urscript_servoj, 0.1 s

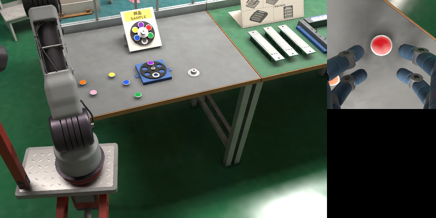R joints -15 37 106 0 38 -35, 828 139 38, 0 0 -100, 65 76 0, 44, tips 18 -30 147, 18 30 146, -18 29 146, -18 -29 146. Torso joints 366. Base. Camera -435 -231 1084, 69 -6 -72, -8 -100 1
servoj([-0.2571, 0.6385, 1.8435, -0.0030, 0.6552, -0.6055])
rq_move(167)
set_thumb([0.018, -0.030, 0.147])
set_index([0.018, 0.030, 0.146])
set_middle([-0.018, 0.029, 0.146])
set_ring([-0.018, -0.029, 0.146])
set_torso([0.366])
set_base([0.000, 0.000, 0.0000])

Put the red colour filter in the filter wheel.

servoj([-0.2597, 0.6645, 1.8473, -0.0029, 0.6253, -0.6030])
rq_move(173)
set_thumb([0.018, -0.026, 0.146])
set_index([0.018, 0.028, 0.146])
set_middle([-0.018, 0.028, 0.146])
set_ring([-0.018, -0.028, 0.146])
set_base([0.000, 0.000, 0.0001])
